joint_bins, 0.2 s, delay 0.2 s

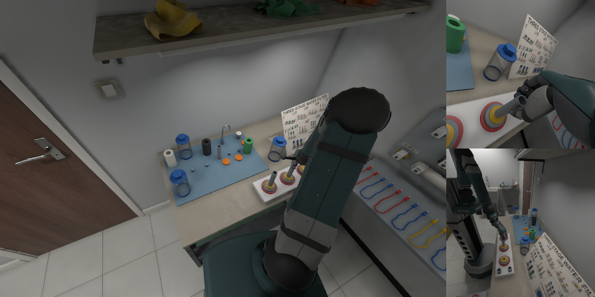R joints 37 34 124 -15 0, 468 -291 164, 0 0 -100, 80 -60 0, 18, tips 14 30 124, 24 64 125, 6 63 125. Torso joints 704. Base. Head -10 49. Camera 17 159 893, 65 -11 -75, -17 -98 0

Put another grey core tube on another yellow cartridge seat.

128 128 128 128 128 108 129 122 128 128 134 128 128 134 128 128 128 128 128 128 128
